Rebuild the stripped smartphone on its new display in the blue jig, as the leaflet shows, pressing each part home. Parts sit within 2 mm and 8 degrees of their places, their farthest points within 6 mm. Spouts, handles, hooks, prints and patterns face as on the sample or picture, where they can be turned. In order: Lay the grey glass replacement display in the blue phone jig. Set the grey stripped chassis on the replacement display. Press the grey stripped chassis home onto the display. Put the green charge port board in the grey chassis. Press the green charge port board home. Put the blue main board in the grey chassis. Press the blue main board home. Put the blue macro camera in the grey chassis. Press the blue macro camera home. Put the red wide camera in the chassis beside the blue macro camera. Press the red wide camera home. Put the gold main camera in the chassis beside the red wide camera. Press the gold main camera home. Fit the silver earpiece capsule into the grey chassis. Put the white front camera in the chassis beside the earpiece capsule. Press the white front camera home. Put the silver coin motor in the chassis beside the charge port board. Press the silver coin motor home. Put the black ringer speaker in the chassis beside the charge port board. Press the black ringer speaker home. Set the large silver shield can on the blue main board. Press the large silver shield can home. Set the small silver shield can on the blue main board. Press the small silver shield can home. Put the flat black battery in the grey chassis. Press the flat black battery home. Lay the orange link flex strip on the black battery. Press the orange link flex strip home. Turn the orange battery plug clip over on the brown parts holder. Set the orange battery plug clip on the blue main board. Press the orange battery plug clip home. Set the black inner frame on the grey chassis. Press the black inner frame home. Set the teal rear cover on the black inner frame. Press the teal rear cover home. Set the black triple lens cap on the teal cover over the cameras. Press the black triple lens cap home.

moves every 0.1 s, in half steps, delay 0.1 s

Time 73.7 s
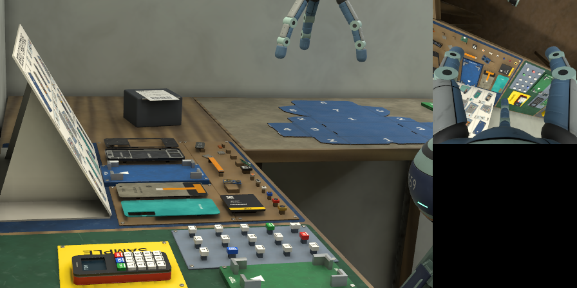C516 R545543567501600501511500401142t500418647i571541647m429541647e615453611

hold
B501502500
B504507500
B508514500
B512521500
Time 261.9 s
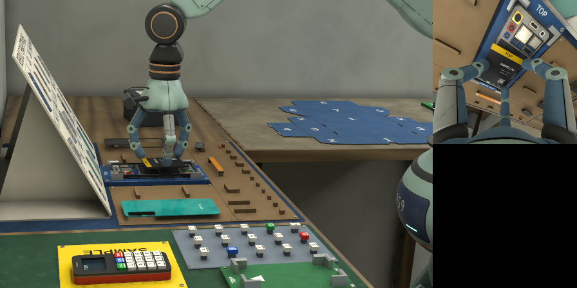C516 R478600586501600499474501597066t500461647i536521647m464521647e548485584

hold
hold
hold
hold
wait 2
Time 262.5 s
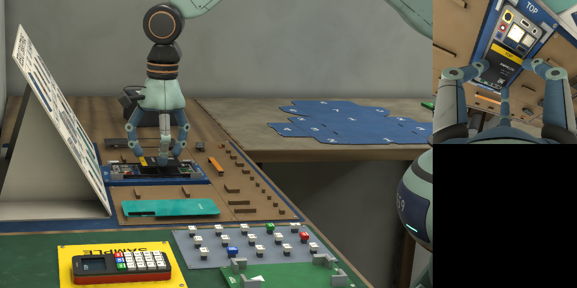C516 R477600587501600500478501598066t500461647i536521647m464521647e547486585

R499504498501500497500
R496508498502500496500
R496510498
R499508498502500499500
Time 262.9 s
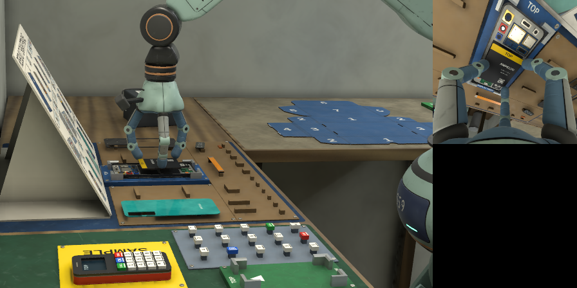C516 R477601587502600500478500598066t500461647i536521647m464521647e546488584

R500508500
R500506500
R500504500
hold
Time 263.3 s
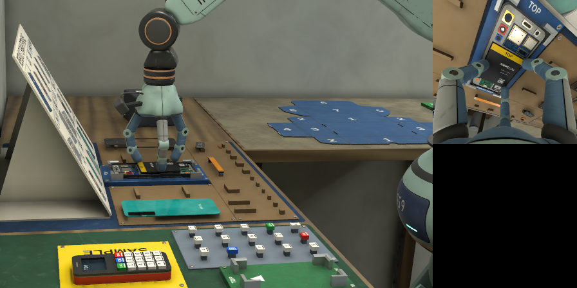C516 R477603587503600501478500598066t500461647i536521647m464521647e545489584

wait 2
Rt500506498i493496498m507495498
Rt500501499i497498499m503498499
Rt500497500i501500500m499500500
Rt500495500i502501500m497501500
Ri503502500m497502500
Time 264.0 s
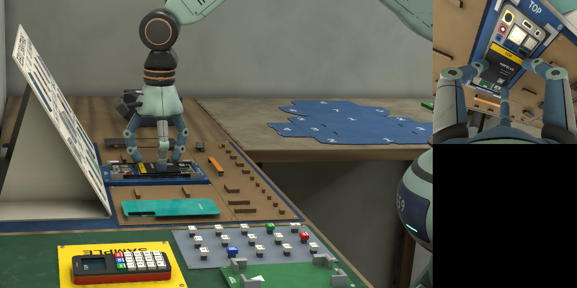C516 R477603587503600501478500598067t500459647i536521647m464521647e545489584

hold
Ri501501500m499501500
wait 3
R500494500t500499500i501500500m499501500
R499486498500498500500
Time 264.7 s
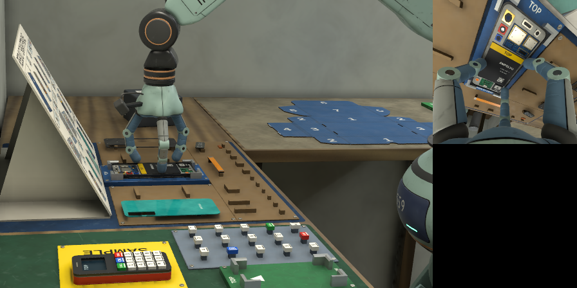C516 R477603586503600501478500598073t500455647i538522647m462522647e545489584

R501482497500492500500
R504482495498484501500
R505488490495468503500
R508496483493448504500
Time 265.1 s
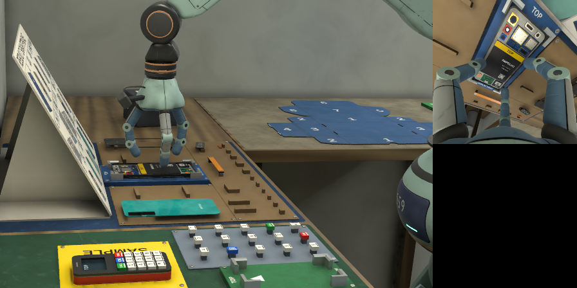C516 R477599586502600500469500595075t500455647i539522647m461523647e547487584

R511500476492432505500
R512500474487420506500
R512500474485414503500
R513500475487414501500
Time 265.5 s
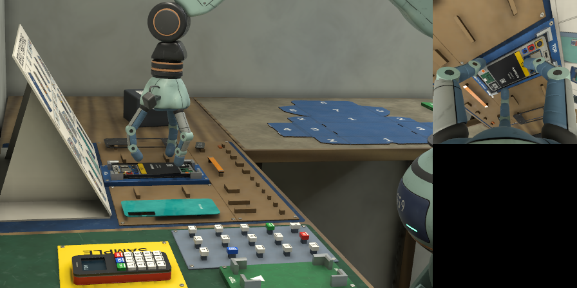C516 R480599579501600491419506559075t500455647i539522647m461523647e549484584

R511500476487422499500
R509500477489432498500
R505500482492448498500
R505500490494466499500
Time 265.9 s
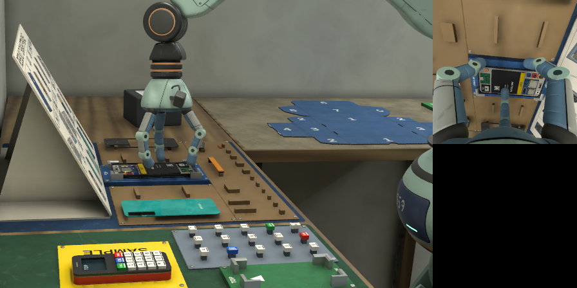C516 R482599574508599485401509511075t500455647i539522647m461523647e548486583

R504500495497484499500
hold
R500500500
hold
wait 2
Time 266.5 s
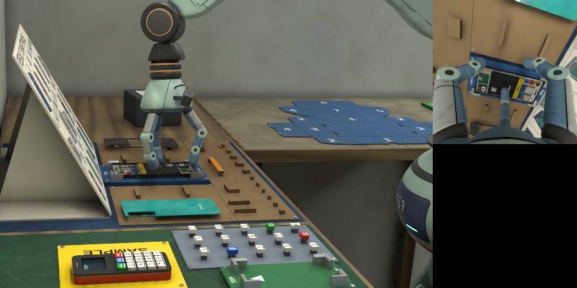C516 R483599574509598484401510504075t500455647i539522647m461523647e547486583

hold
R500506500500498500500
R500510500
R500510500503498501500
R500510500
R500510500500500500500
